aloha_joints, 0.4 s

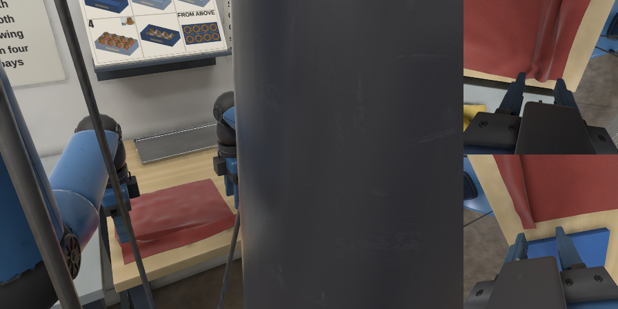R joints -18 -7 102 0 -95 -71, 378 -120 59, 0 0 -100, 100 -1 0, 47. L joints -14 -8 102 0 -95 -77, 381 142 59, 1 0 -100, -100 1 -1, 47. Torso joints 842. Base. Camera -196 108 500, 82 -32 -47, -39 -92 -5
[-0.241, -0.133, 1.789, -0.001, -1.650, -1.338, 0.50, -0.312, -0.122, 1.779, 0.000, -1.653, -1.247, 0.50, 0.842, 0.000, 0.000, 0.000]

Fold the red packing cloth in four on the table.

[-0.210, -0.125, 1.842, -0.001, -1.712, -1.370, 0.46, -0.281, -0.118, 1.834, 0.000, -1.715, -1.278, 0.46, 0.842, 0.000, 0.000, 0.000]
